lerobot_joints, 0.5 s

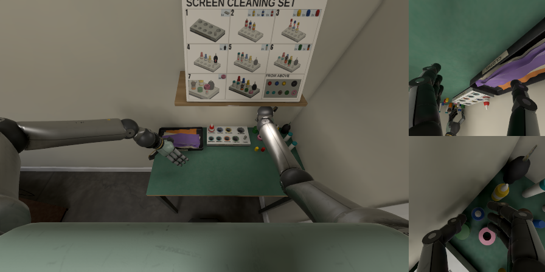R joints 31 13 -15 60 19 -69 126, 715 -383 73, 36 -37 -86, -71 -71 1, 39, tips 0 -29 145, 23 28 147, 0 28 147, -23 27 146. L joints 76 49 -112 104 -33 -11 -13, 517 150 94, 23 -39 -89, 85 52 -1, 126, tips 0 75 145, 23 -74 147, 0 -74 147, -23 -74 147. Torso joints 867. Base. Head 0 54. Camera 129 1 784, 58 0 -81, 0 -100 0
{"right_j1.pos": 31.1, "right_j2.pos": 12.6, "right_j3.pos": -15.4, "right_j4.pos": 60.0, "right_j5.pos": 19.2, "right_j6.pos": -68.7, "right_j7.pos": 126.1, "right_grip.pos": 31, "right_thumb_x.pos": 0.0, "right_thumb_y.pos": -29.3, "right_thumb_z.pos": 145.3, "right_index_x.pos": 23.0, "right_index_y.pos": 27.6, "right_index_z.pos": 146.6, "right_middle_x.pos": 0.0, "right_middle_y.pos": 27.7, "right_middle_z.pos": 146.6, "right_ring_x.pos": -23.0, "right_ring_y.pos": 27.4, "right_ring_z.pos": 146.4, "left_j1.pos": 76.4, "left_j2.pos": 49.0, "left_j3.pos": -112.1, "left_j4.pos": 103.8, "left_j5.pos": -32.5, "left_j6.pos": -11.2, "left_j7.pos": -13.0, "left_grip.pos": 100, "left_thumb_x.pos": 0.0, "left_thumb_y.pos": 75.4, "left_thumb_z.pos": 144.9, "left_index_x.pos": 23.0, "left_index_y.pos": -73.8, "left_index_z.pos": 146.6, "left_middle_x.pos": 0.0, "left_middle_y.pos": -73.8, "left_middle_z.pos": 146.8, "left_ring_x.pos": -23.0, "left_ring_y.pos": -73.9, "left_ring_z.pos": 146.7, "t1.pos": 867.2, "forward.pos": 0.0, "left.pos": 0.0, "turn_left.pos": 0.0, "pan.pos": 0.1, "tilt.pos": 54.3}

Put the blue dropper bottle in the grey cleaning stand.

{"right_j1.pos": 31.8, "right_j2.pos": 11.9, "right_j3.pos": -14.4, "right_j4.pos": 55.8, "right_j5.pos": 18.3, "right_j6.pos": -65.2, "right_j7.pos": 126.3, "right_grip.pos": 31, "right_thumb_x.pos": 0.0, "right_thumb_y.pos": -29.5, "right_thumb_z.pos": 145.3, "right_index_x.pos": 23.0, "right_index_y.pos": 26.9, "right_index_z.pos": 146.5, "right_middle_x.pos": 0.0, "right_middle_y.pos": 27.9, "right_middle_z.pos": 146.5, "right_ring_x.pos": -23.0, "right_ring_y.pos": 26.9, "right_ring_z.pos": 146.3, "left_j1.pos": 76.4, "left_j2.pos": 49.0, "left_j3.pos": -112.1, "left_j4.pos": 103.8, "left_j5.pos": -32.5, "left_j6.pos": -11.2, "left_j7.pos": -13.0, "left_grip.pos": 100, "left_thumb_x.pos": 0.0, "left_thumb_y.pos": 75.0, "left_thumb_z.pos": 145.2, "left_index_x.pos": 23.0, "left_index_y.pos": -73.8, "left_index_z.pos": 146.6, "left_middle_x.pos": 0.0, "left_middle_y.pos": -73.2, "left_middle_z.pos": 147.2, "left_ring_x.pos": -23.0, "left_ring_y.pos": -74.0, "left_ring_z.pos": 146.8, "t1.pos": 867.2, "forward.pos": 0.0, "left.pos": -0.1, "turn_left.pos": 0.0, "pan.pos": 0.1, "tilt.pos": 54.3}
